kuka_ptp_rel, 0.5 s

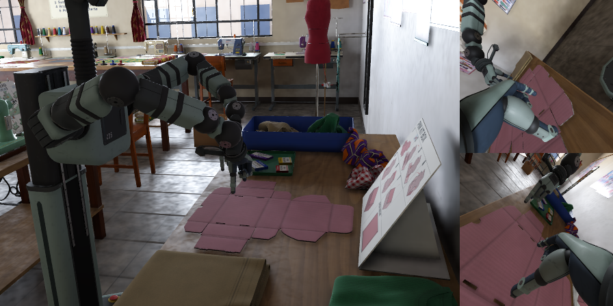R joints 119 20 40 85 8 -36 -86, 538 -45 103, 1 1 -100, 9 100 1, 60, tips 12 -10 103, 13 88 104, 5 37 63, -8 34 56. L joints 125 53 39 111 19 -32 -108, 436 160 84, 1 -14 -99, -6 99 -14, 48, tips 12 1 104, 13 -82 105, 5 -36 63, -9 -34 56. Torso joints 651. Base. Camera 869 -1232 577, -27 92 -29, 96 28 -4

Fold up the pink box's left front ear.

R: PTP_REL {A1 -5.22, A2 -1.24, A3 -1.61, A4 -0.50, A5 -2.55, A6 4.35, A7 -1.72}
R: GRIP(59.7)
L: PTP_REL {A1 -6.01, A2 -0.29, A3 -0.89, A4 -0.05, A5 -4.93, A6 4.23, A7 -1.25}
L: GRIP(31.0)
L: SET_thumb({thumb_x 0.3, thumb_y -7.2, thumb_z -8.7})
L: SET_index({index_x 0.2, index_y 10.2, index_z -10.5})
